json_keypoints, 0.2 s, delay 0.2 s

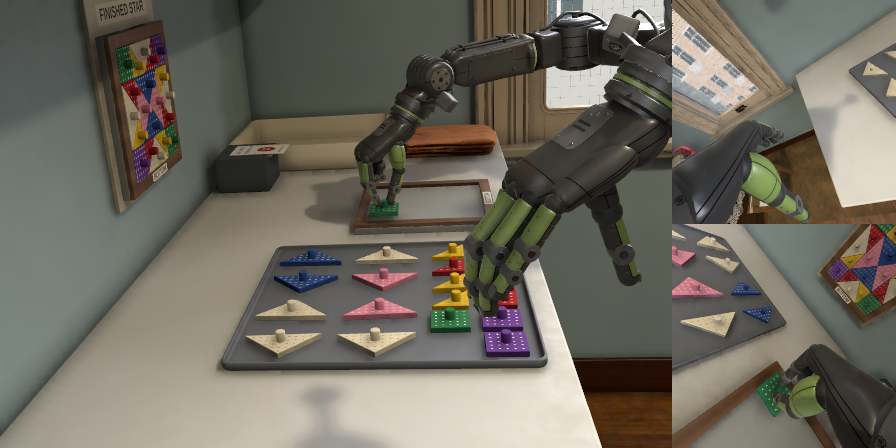R 512 -425 811, -1 0 -100, 98 20 -1, 1, tips 15 35 125, 16 57 126, 6 44 65, -10 41 59, -22 41 53. L 498 316 971, 0 0 -100, -100 0 0, 96, tips 15 12 123, 21 -106 124, 4 -106 125, -13 -107 122, -28 -104 102. Base. Camera 709 846 1223, -8 -94 -33, -99 11 -8
{"right": {"points": [513.1, -425.0, 931.0, 502.1, -427.3, 811.0, 522.7, -422.9, 810.9], "thumb": [15.2, 34.5, 124.8], "index": [15.8, 57.1, 126.1], "middle": [6.3, 44.1, 65.1], "ring": [-10.3, 41.4, 58.9], "little": [-21.6, 41.1, 52.8]}, "left": {"points": [498.5, 315.7, 1091.0, 440.3, 315.6, 971.1, 556.3, 315.6, 970.9], "thumb": [15.0, 12.0, 123.1], "index": [21.1, -105.6, 124.2], "middle": [4.0, -106.2, 125.3], "ring": [-12.6, -106.9, 121.5], "little": [-28.1, -104.4, 102.2]}, "base": [0.0, 0.0, 0.000]}

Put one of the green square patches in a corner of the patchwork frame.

{"right": {"points": [512.7, -428.9, 929.3, 502.2, -431.2, 809.4, 521.8, -427.1, 809.3], "thumb": [16.0, 43.0, 122.6], "index": [17.4, 48.8, 123.8], "middle": [6.3, 44.0, 64.9], "ring": [-10.5, 41.5, 58.8], "little": [-21.0, 40.6, 53.0]}, "left": {"points": [498.3, 315.8, 1091.0, 440.2, 315.6, 971.0, 556.2, 315.7, 970.9]}}
